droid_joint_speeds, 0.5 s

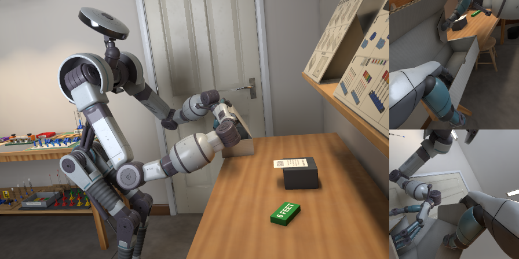R joints 48 13 -10 93 122 -77 -107, 681 2 197, 30 93 -21, -50 34 80, 65, tips 27 16 154, 29 104 154, 6 99 154. L joints 43 39 -24 121 46 -80 8, 606 160 27, -8 -2 -100, -83 56 5, 100, tips 21 2 153, 30 -118 155, 6 -121 154. Torso joints 449. Base. Camera 872 -1488 495, -24 94 -23, 97 22 -13

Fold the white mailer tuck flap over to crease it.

[-0.04, 0.03, -0.01, 0.06, 0.00, 0.26, 0.38, 0.46, 0.000, 0.000, 0.000, 0.000, 0.000, 0.000, 0.000, 0.000, 0.000, 0.00, 0.00, 0.00, 0.01, 0.00, 0.00, 0.00, 0.16, 0.000, 0.000, 0.000, 0.000, 0.000, 0.000, 0.000, 0.006, 0.000, 0.000, 0.000, 0.000, 0.000]
